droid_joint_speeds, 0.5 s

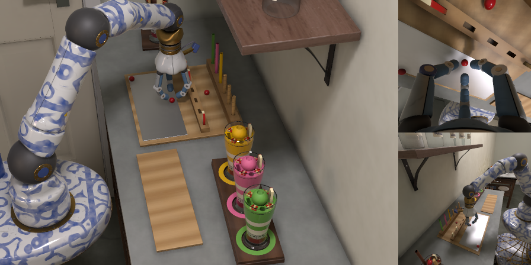R joints -27 29 15 91 -8 62 136, 446 306 888, 0 0 -100, -2 -100 0, 26, tips 0 -21 147, 18 11 146, -18 11 147. Torso joints 424. Base. Camera 207 -1151 2053, 16 73 -67, 98 -21 0

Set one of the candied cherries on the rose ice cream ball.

[-0.01, 0.05, -0.01, 0.05, -0.01, -0.10, 0.01, 0.86, 0.000, 0.002, 0.000, -0.002, -0.001, 0.000, 0.003, -0.002, 0.001, 0.000, 0.000, 0.000, 0.000]
